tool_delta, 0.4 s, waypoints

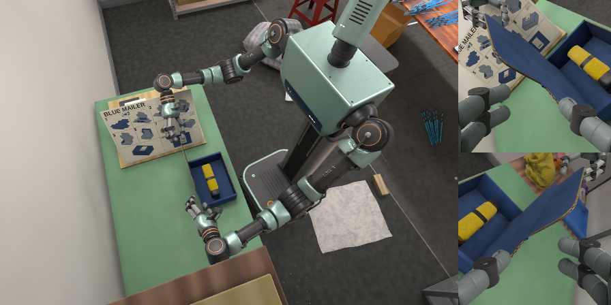R -201 999 541, 26 50 -83, -47 -68 -56, 46, tips 0 -32 145, 12 30 146, -12 31 146. L -98 1000 255, -33 51 80, 72 68 -13, 46, tips 0 32 145, 12 -31 146, -12 -31 147. Base. Camera 2038, 2 90 43, 100 -2 0

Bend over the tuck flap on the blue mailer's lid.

R503502506500500500503t500497500i500503500m500503500 L502498506500500500503t500503500i500497500m500498500 B500500500
